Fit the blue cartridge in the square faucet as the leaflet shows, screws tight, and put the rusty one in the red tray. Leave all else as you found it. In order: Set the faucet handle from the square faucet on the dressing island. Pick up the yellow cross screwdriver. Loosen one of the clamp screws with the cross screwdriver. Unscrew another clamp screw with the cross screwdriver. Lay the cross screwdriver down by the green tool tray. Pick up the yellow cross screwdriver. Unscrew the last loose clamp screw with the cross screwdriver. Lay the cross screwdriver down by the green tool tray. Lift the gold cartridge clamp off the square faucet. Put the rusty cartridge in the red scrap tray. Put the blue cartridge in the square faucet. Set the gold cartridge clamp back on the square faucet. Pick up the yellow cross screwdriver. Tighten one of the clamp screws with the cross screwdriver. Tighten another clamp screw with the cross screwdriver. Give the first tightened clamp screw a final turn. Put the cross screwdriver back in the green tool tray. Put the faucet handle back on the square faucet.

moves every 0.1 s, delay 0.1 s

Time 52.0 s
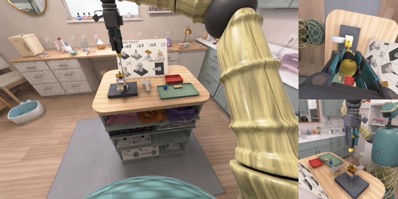C541 R454539412500600500509500600031e545506348

R498501503499556500500
R499502504500555499500
R500501504500555499500
R500501503500555500500e519479483
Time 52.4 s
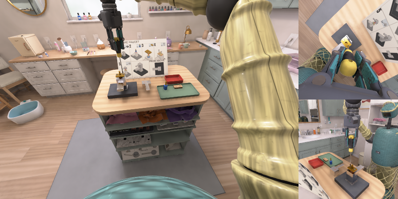C541 R454539413500600500585500552031e542498343

R500501502500556500500
R499500502500556499500
R499500503500556499500
R500501503500556499500
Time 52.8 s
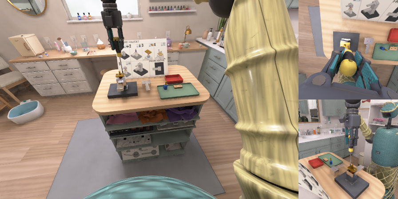C541 R454539413500600500596500472031e538491336

R500501502500556499500
R500501502500556499500
R500501501500555499500
R500502501500556499500
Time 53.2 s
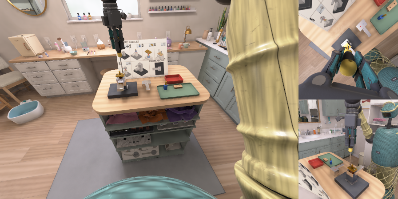C541 R455539413500600500552500415031e534487331

R500501501500549500500e517484486
R499500502500538500500e522489492
R499504503500524500500
R499510502500510499500
